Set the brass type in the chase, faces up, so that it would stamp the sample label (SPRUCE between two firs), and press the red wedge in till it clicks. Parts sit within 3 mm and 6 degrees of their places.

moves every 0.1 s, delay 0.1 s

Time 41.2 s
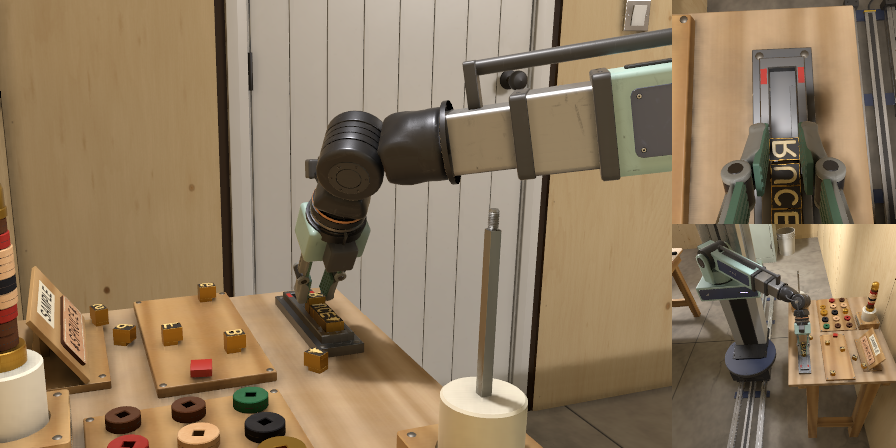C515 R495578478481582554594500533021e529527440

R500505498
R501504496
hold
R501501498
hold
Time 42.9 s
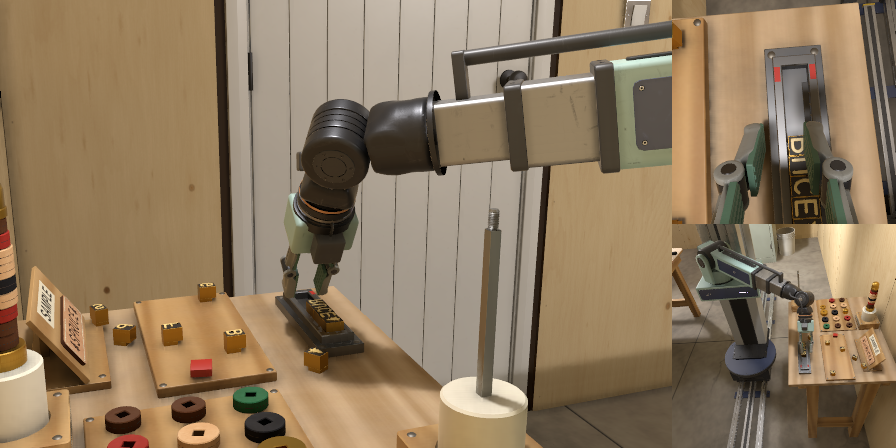C515 R490575475483583553596501528028e526525439

R435492484490517500500
R434495483491517500500
R434498483491516499500
R434501483492516499500
R434504484492516498500
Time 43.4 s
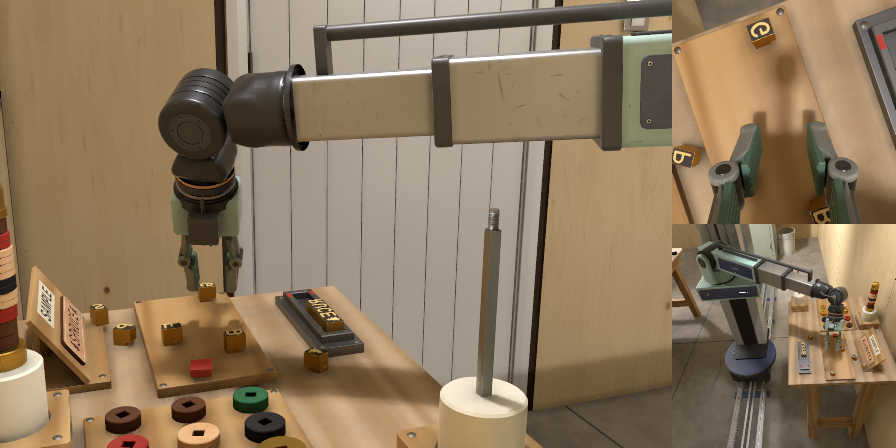C515 R461572468496590543600503502033e492519438

R441507486493515498500
R452509489494512498500
R468508493496509499500
R483505496
hold
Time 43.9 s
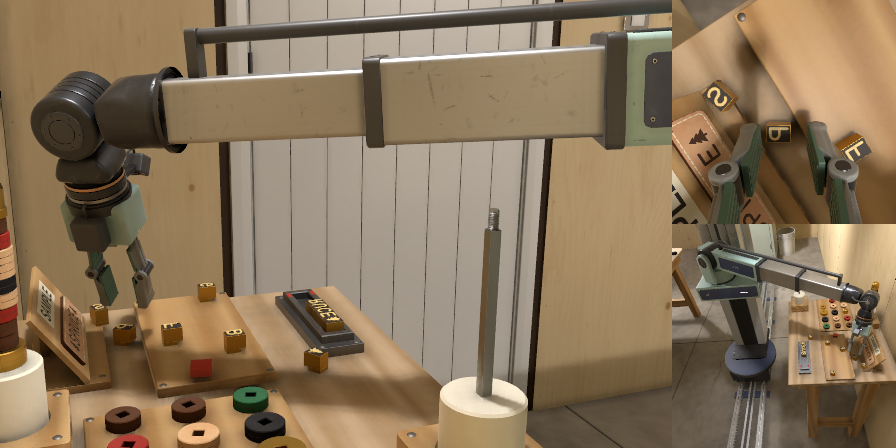C515 R439575462506594534598500482033e461519438

hold
hold
R501510502500502500500
R501518503500505500500
R501523504
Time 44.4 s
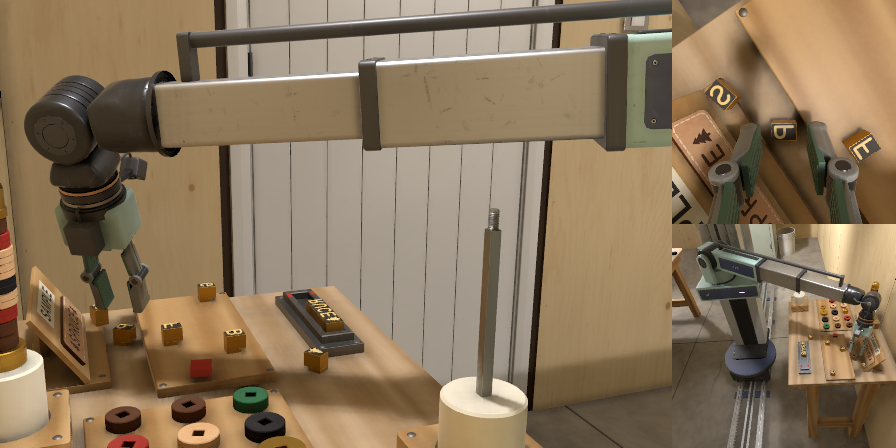C515 R439577462507594534598500480033e460520438

R500519503500503500500
R501512502
hold
hold
R500500500
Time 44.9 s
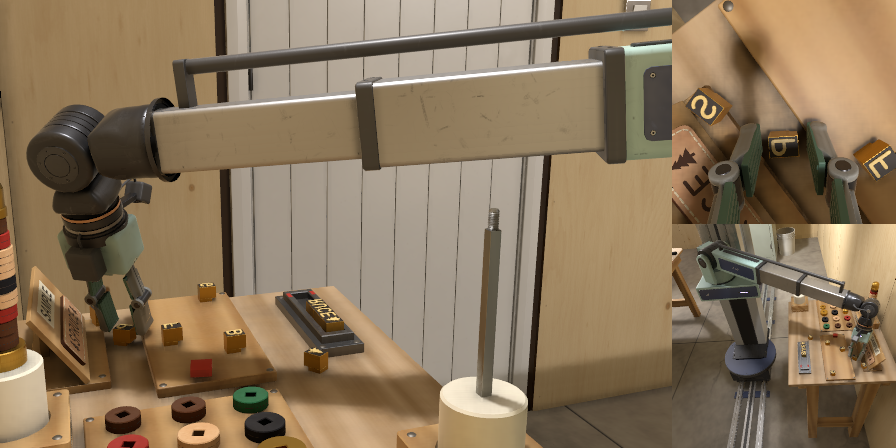C515 R439583463508594534597500477033e459527440

hold
R500500500500500500467
hold
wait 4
R500498500
R504486502499498500500
